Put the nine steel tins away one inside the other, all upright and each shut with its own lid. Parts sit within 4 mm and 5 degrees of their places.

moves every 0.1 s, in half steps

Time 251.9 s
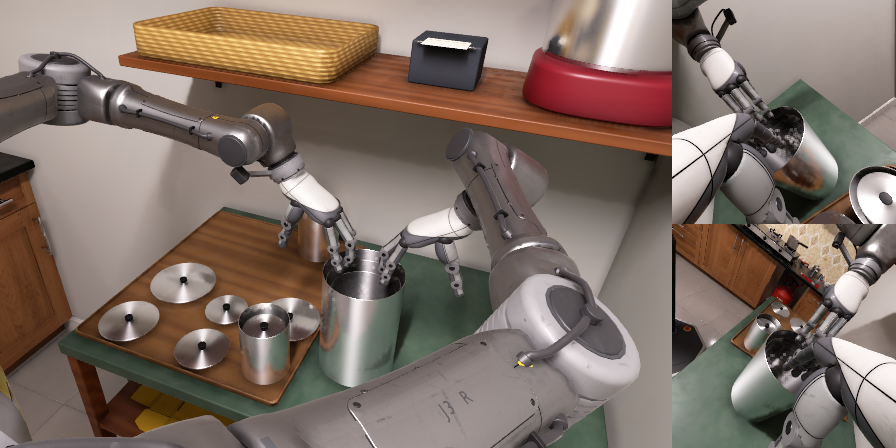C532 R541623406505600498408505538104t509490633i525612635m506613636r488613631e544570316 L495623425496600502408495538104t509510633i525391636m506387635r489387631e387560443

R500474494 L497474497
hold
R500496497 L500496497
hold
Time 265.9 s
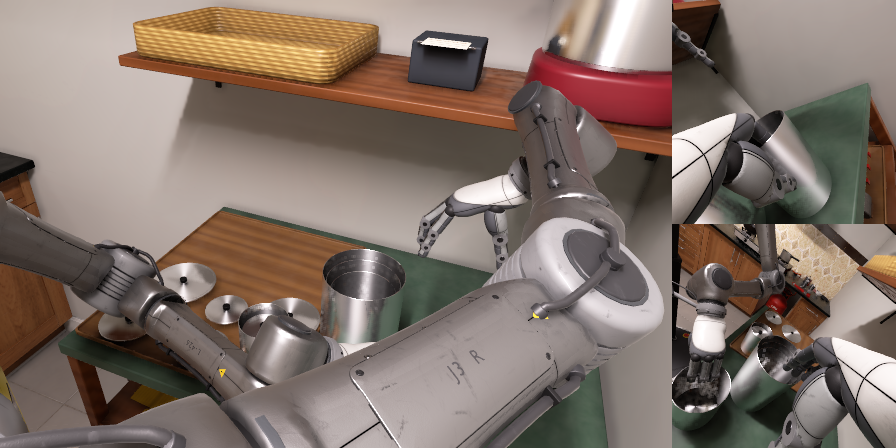C532 R555608403500600500407500538104t509490633i525612635m506613636r488613631e544558318 L527660374527596510411529465000t518456634i525440634m506443635r489437630e414625404

Lt500501500i501500500m500499500r500499500
Li501499500
Lm500499500r500499500
Lt500500499i500499500m500499500r500499500
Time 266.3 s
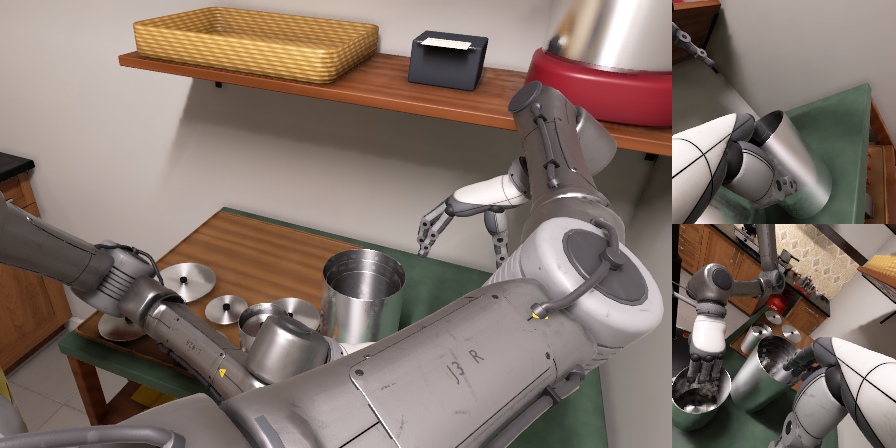C532 R555608403500600500407500538104t509490633i525612635m506613636r488613631e544558318 L527660374527596511411529465002t517458634i526438635m506441635r489435631e414626404

Lt500502500i500497500m500497500r500497500
Lt499508500i500492500m500493500r500493500
Lt498513500i500487500m500489500r500490500
Lt498513500i499484500m500488500r500489500
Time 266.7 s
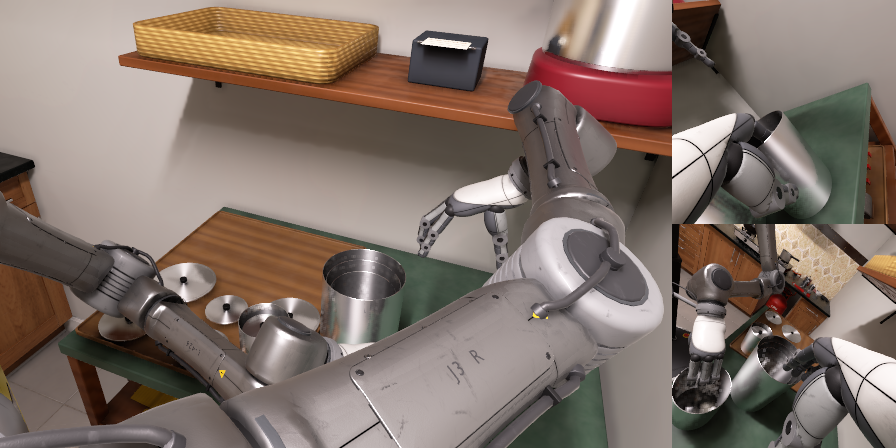C532 R555608403500600500407500537104t509490633i525612635m506613636r488613631e544558318 L527660374527596511411529465022t516468634i526427635m506431635r489426631e414626404

Lt498511500i499488500m500488500r500489500
Lt499507500i500495500
Lr499497500
Li500502500r499500500
Li500502500r500502500
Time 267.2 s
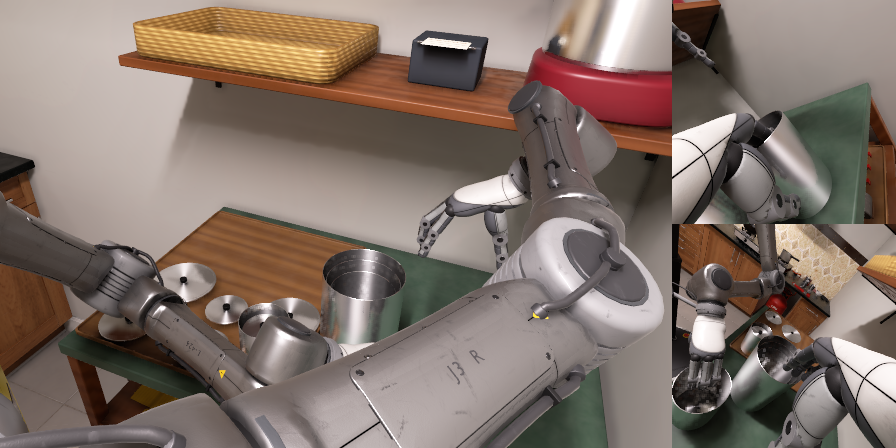C532 R555608403500600500407500538104t509490633i525612635m506613636r488613631e544558318 L527660374527596511411529465039t514477634i525420635m506422635r488418631e414626404

Lr500503500
hold
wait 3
L497502500
hold
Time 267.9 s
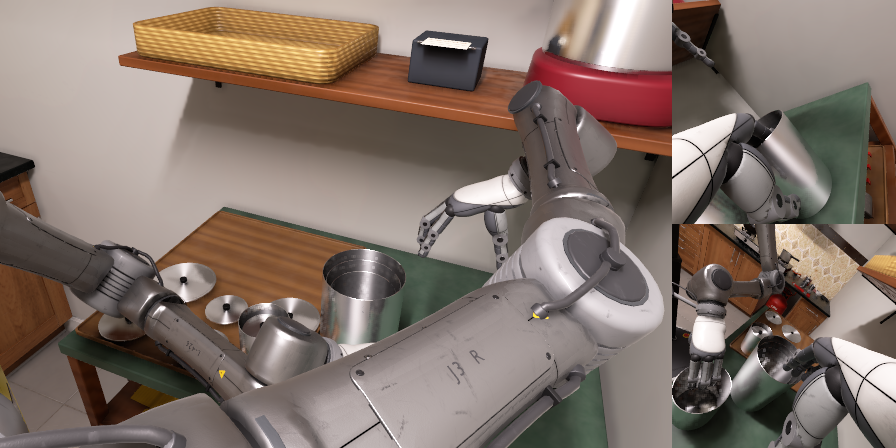C532 R555608403500600500407500538104t509490633i525612635m506613636r488613631e544558318 L527661374527596511411529465039t514477634i525421635m506422635r488420631e414626404

hold
hold
R499502490t501506501i500494501m500496500r500496500 L499480499t499505500i500496500m500495500r500496500e510488510
R499508484500502497500m500495500r500495500 L499458499t499508500i500492500m500492500r500492500
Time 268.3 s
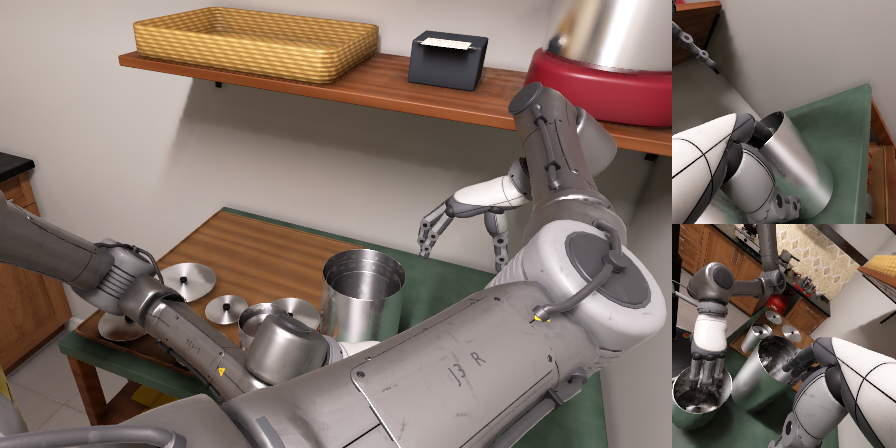C532 R555608403500600500407500538100t509494634i525608635m506610636r489610631e545558318 L527658374527596511411530465044t514479634i525419635m506419635r488418631e414625404

R503514477r500495500 L499432499t498511500i500490500m500489500r500490500
R503518472500500497500m500501500r500497500 L499416496t498511500i500489500m500489500r500489500
R504522465500500497500t500507501i500496501m500499500 L497410497t498511500i500490500m500489500r500489500e531468523
R506526460499500496500t500501500i500499500 L497416500500500503500t498511500i500489500m500489500r500489500e530464527
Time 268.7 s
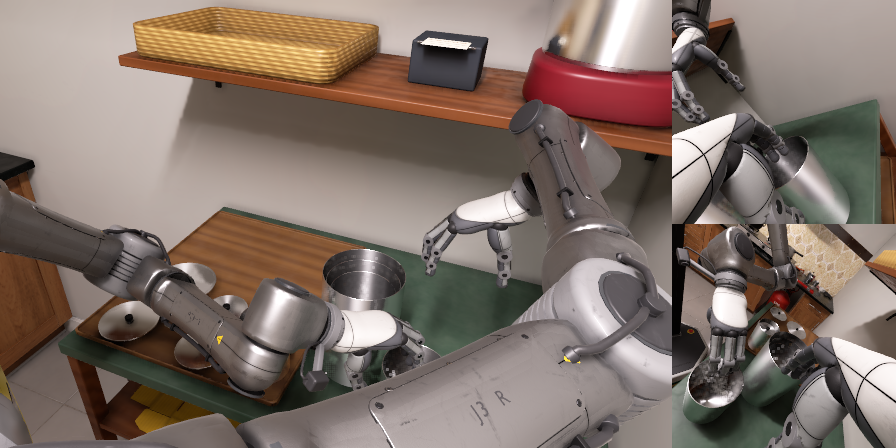C532 R556613397503600499408503538091t510499634i525604636m506608636r489607631e549562311 L526642374528596511411530465072t511493634i525405635m506404635r488404631e418620408

R507532456497500497500t500501500m500499500 L491440506500508506500t498511500i500490500m500490500r500490500
R507534453497500497500t500507500i500496500m500498500 L487466513501516510500t499508500i500492500m500492500r500492500
R507534453499502496500t500498500i500501500m500501500 L483486517500524514500t499505500
R506534452499502496500m500498500 L481494518500528517500
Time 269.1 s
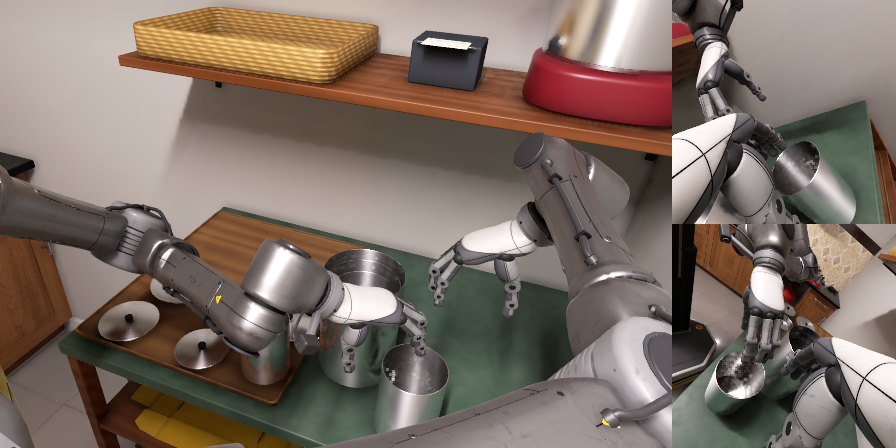C532 R559620388506600498408506539090t510500635i525604636m506608636r489607631e553567301 L524636377521597508405522477092t510503634i525395635m507395635r488394631e418613415

R506534452499500496500t499495499 L480498520500532520500
R509534452497500494500 L480498520500532520500
R509534452 L483498520498532518500
R507536453497500497500 L483498520498532518500
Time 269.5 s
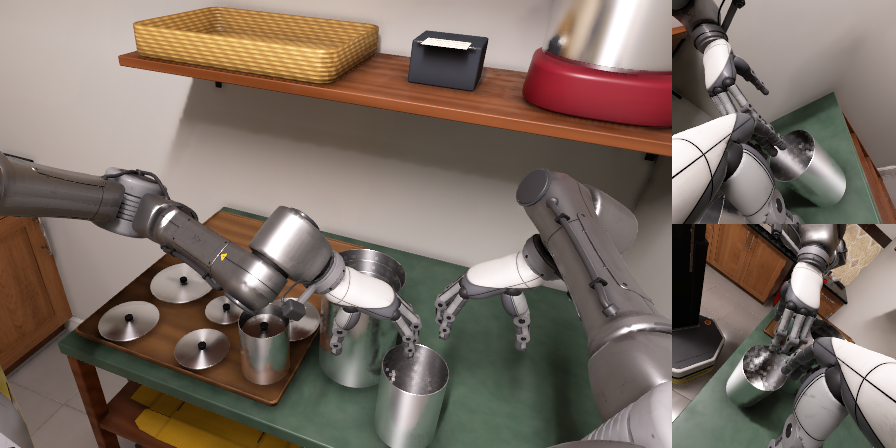C532 R561628378509600497408510539092t510497634i525605636m506606636r489606631e557572291 L520636381509599505400509500093t510504634i525395635m507395635r488394631e416602425

R507532456499500496500 L481498518498532518500
R507530459499502496500 L480500520498532518500
R503528463499502496500 L480500520500532520500
R500524469497500497500 L481500518500532520500
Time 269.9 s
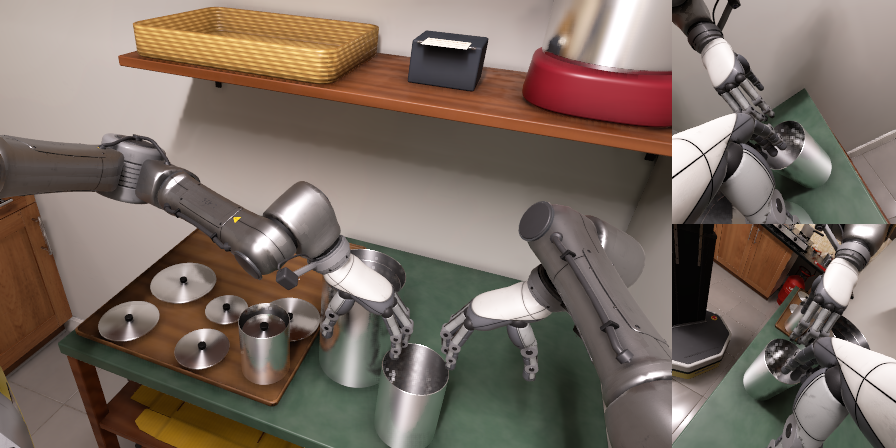C532 R562634370512599495409513540093t510497634i525605636m506606636r489606631e558576283 L515637385496600505403495523093t510504634i525395635m507395635r488394631e416589432

R492522480e500506489 L483500517498528518500
R482518490 L487500515497524514500e513452516
R479512498 L494504511499516510500
R479508501 L506506506500510506500
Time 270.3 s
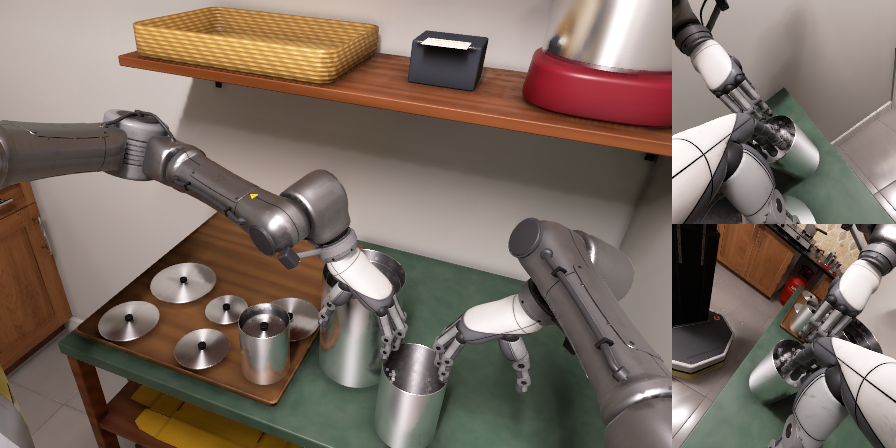C532 R559638369512599495409513539093t510497634i525605636m506606636r489606631e558577280 L514638388488599505408487537093t510504634i525395635m507395635r488394631e418580435

R483504503 L514508497500506503500
R489502503501500499500 L518506493
L510504493
hold
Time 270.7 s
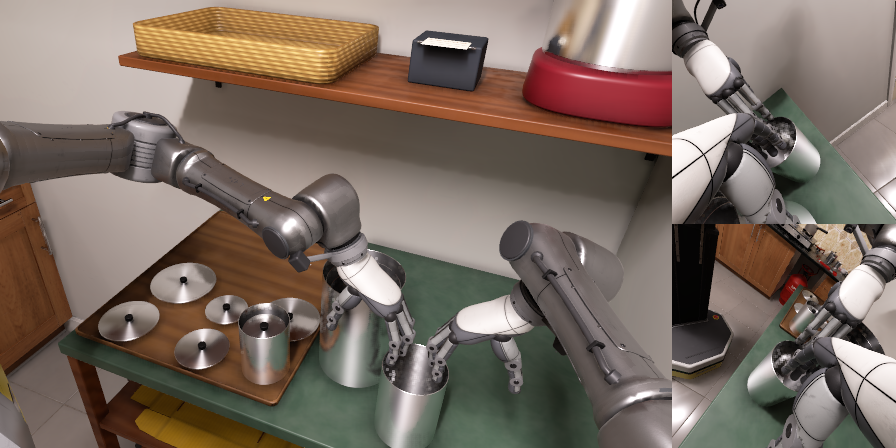C532 R558639369513599495409514539093t510497634i525605636m506606636r489606631e558578280 L517639387487599505409486539093t510504634i525395635m507395635r488394631e421580434

L499498499
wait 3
R497498500
hold
R497498500
hold
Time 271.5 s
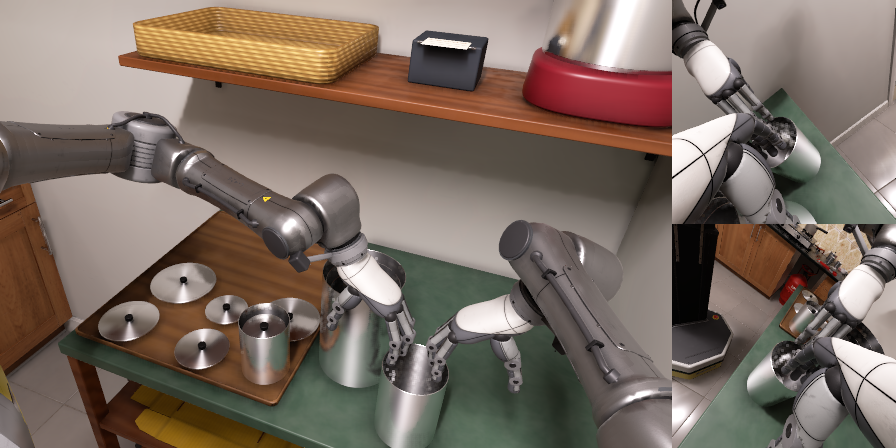C532 R558639370513599495409514539093t510497634i525605636m506606636r489606631e558578280 L517639387487599505409486539093t510504634i525395635m507395635r488394631e421580434

hold
R497508500 L497510497
R496520499 L497522497
R497524497 L499526499
R499522499 L497522500
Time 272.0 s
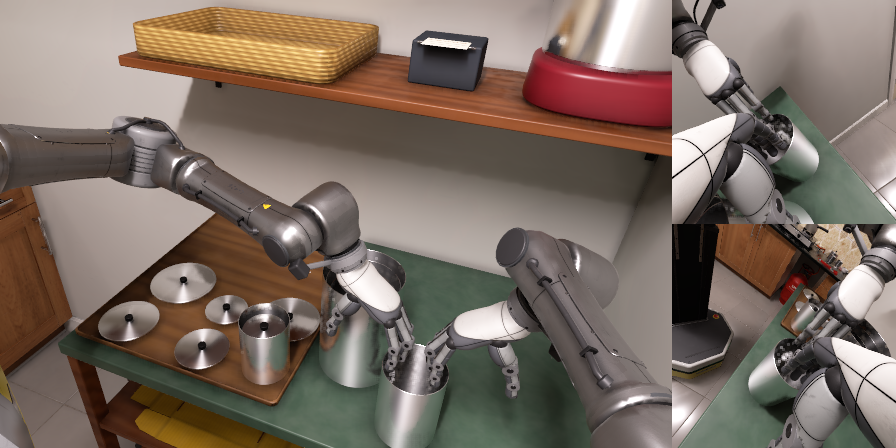C532 R558642370513599495409514539093t510497634i525605636m506606636r489606631e557580281 L517642387487599505409486539093t510504634i525395635m507395635r488394631e421582433

R499518499 L497518500
R497516497 L496516499
R501508496499500499500 L494510500
R506502494 L490502501
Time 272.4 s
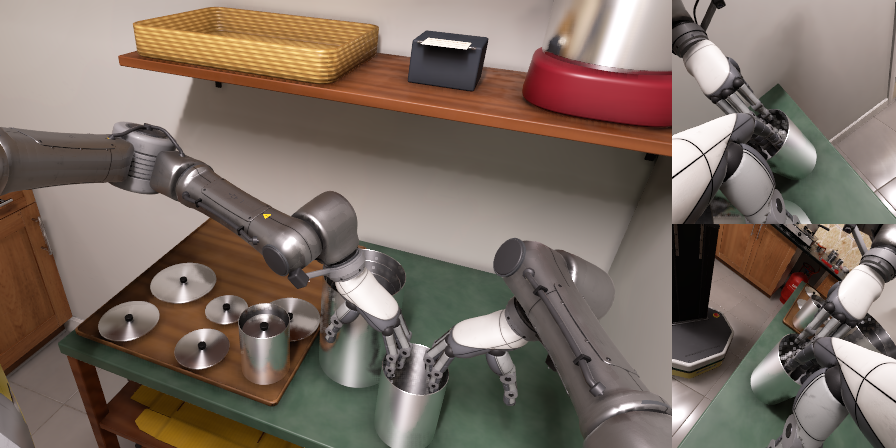C532 R558646369513599495409514539093t510497634i525605636m506606636r489606631e557582281 L516646387487599505409486539093t510504634i525395635m507395635r488394631e420584433

R509498494 L489498503
R509498494i500499500 L487498504
Li499502501
Ri500495500 L493498501i499504502
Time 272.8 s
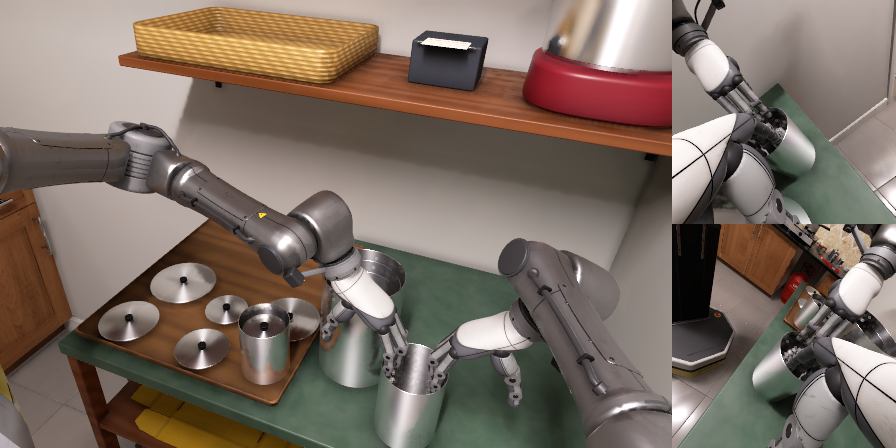C532 R559646369513599495409514539095t510497634i525610635m506607635r489609631e557582281 L515646388487599505409486539096t510504634i525390634m507393635r488391631e419584433

Rr500497501 Li499506502r500504501
R501496496i500493501r500496501 Li500507502
R501486496 L496488499i500508502r500505501
R503474497i500492502r500495501 L496474499i500509502r500506501
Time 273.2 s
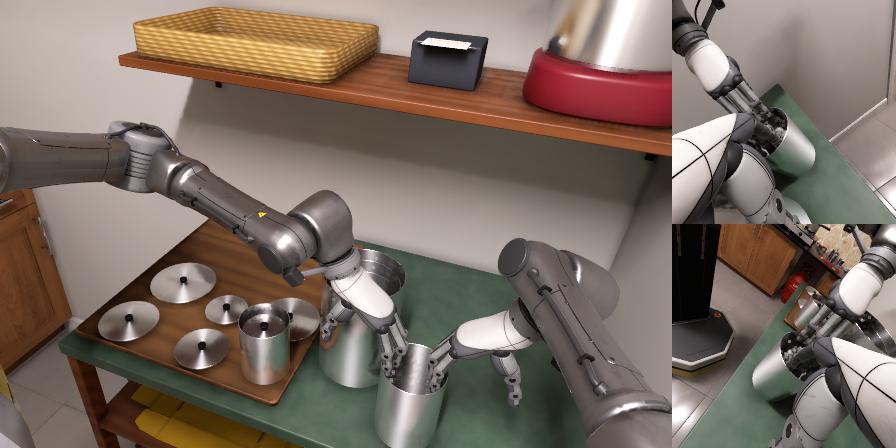C532 R559645369513599494409514539095t510497634i525609634m506607635r489609631e557581281 L515645388487599505409486539096t510504634i524391635m507393635r489391631e419584433

R503450497i500491502m500498500 L496452501m500502501
R501432496r500494501 L494434500i500510502r500506501
R501414496i500490502 L494418500i500510501m500502500r500506501
R503408497i500490502e513450504 L494408500i500510501m500502500r500506501
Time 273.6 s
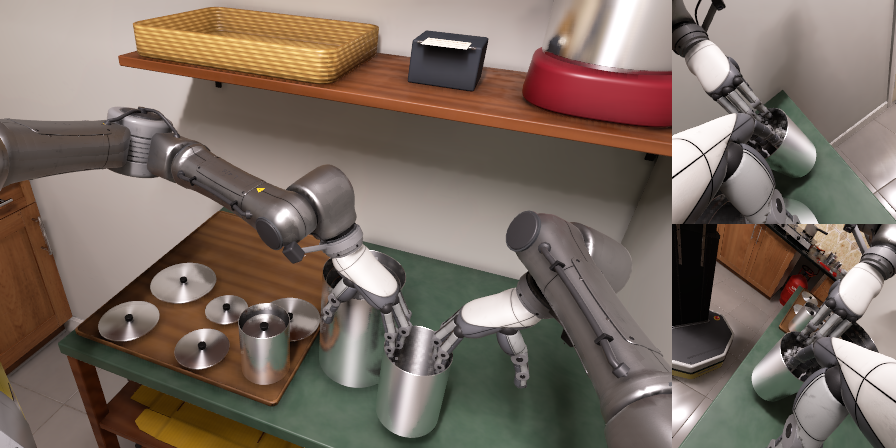C532 R559633369513599495409514539094t510497634i525609634m506606635r489608631e559576280 L515633388488599505409487539094t510504634i524392635m507394636r489392631e419577436

R503402497i500489503r500494500 L496404501i501510501r500506501
R503402497i500489503m500498500r499493500 L497404500r500506501
R503402497i500488502 L496404499i500510502r500506501
R503404497 L494404500m500501500e510436507
